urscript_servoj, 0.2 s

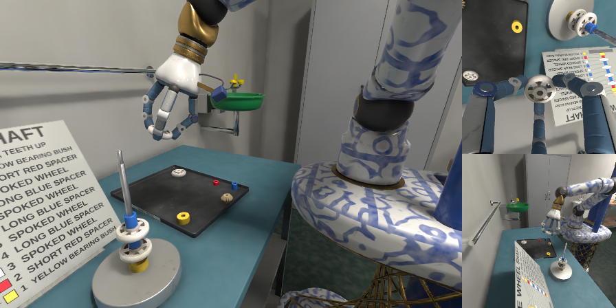R joints -98 48 -94 111 67 63 -79, 466 276 233, 33 23 -92, 41 84 36, 43, tips 0 -28 146, 26 16 146, -26 15 146. Torso joints 535. Base. Camera 147 603 338, 42 -85 -34, -90 -44 1
servoj([-1.7061, 0.8304, -1.6338, 1.9376, 1.1746, 1.0959, -1.3707])
rq_move(178)
set_thumb([0.000, -0.028, 0.146])
set_index([0.026, 0.016, 0.146])
set_middle([-0.026, 0.015, 0.146])
set_torso([0.535])
set_base([0.000, 0.000, 0.0000])

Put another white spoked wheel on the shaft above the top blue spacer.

servoj([-1.6507, 0.8590, -1.6147, 1.7019, 1.0487, 1.3163, -1.2137])
rq_move(205)
set_thumb([0.000, -0.013, 0.140])
set_index([0.007, 0.005, 0.138])
set_middle([-0.007, 0.004, 0.137])
set_base([0.000, 0.000, 0.0001])
